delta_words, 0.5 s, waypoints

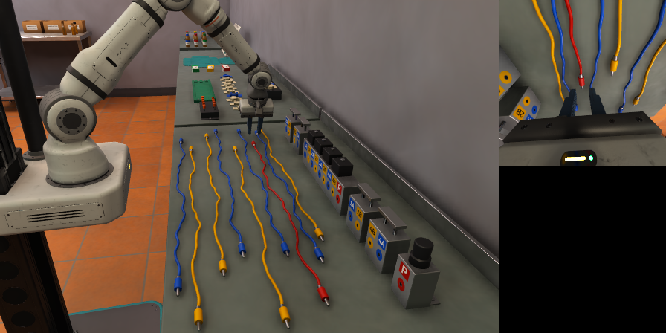R 20 457 1244, -6 94 33, -99 -1 -15, 24. Base. Camera 1377, 0 44 90, 100 -1 0

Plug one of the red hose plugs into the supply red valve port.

R right 3 down 15 away 10 ccw 1
